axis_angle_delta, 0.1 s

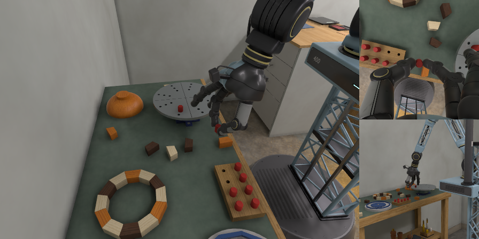R 564 189 136, 32 4 -95, 29 -95 6, 13, tips 0 -19 176, 30 101 173, 0 18 178, -30 99 174. Base. Camera 693 597 490, -4 -78 -63, -100 6 -1

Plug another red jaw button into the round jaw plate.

position: 1.1 -5.3 0.2; rotation: -0.13 -0.14 -0.98 2.6; gripper: 0.0; thumb: 0.0 0.6 -0.2; index: 0.0 -0.2 0.1; middle: 0.0 -0.8 -0.3; ring: 0.0 0.0 0.0
